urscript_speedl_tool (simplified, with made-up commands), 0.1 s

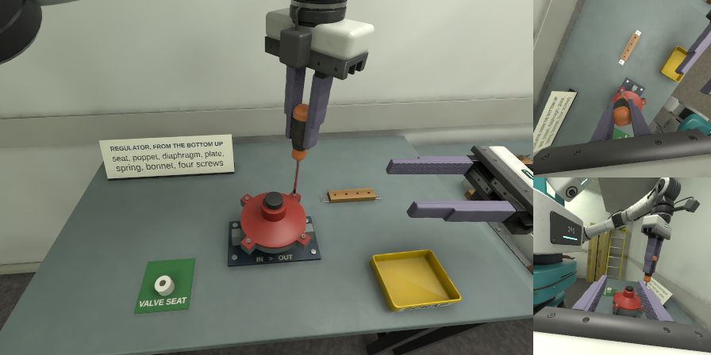R 201 248 224, -100 0 0, 0 0 100, 70. L 58 232 325, 0 100 0, 69 0 -73, 29. Base. Head 0 46. Camera 488, 0 72 70, 100 0 0

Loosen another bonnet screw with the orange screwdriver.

right: speedl(in_tool([0.000, 0.000, 0.000, 0.00, 0.00, 0.00]), a=5)
right: rq_move(116)
left: speedl(in_tool([0.001, -0.004, 0.002, 0.01, 0.00, 2.21]), a=5)
left: rq_move(255)
set_base([0.000, 0.000, 0.00])
set_head([0.00, 0.00])
